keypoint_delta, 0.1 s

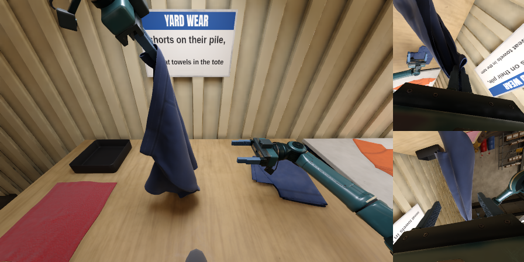R 153 325 377, -100 1 3, -3 -1 -100, 88. L -106 9 384, 32 71 62, -26 -56 78, 3. Base. Head 0 32. Camera 1421, 0 53 85, 100 0 0

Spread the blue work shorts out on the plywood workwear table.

R500500500 L500499499501503498499498505 B500500500
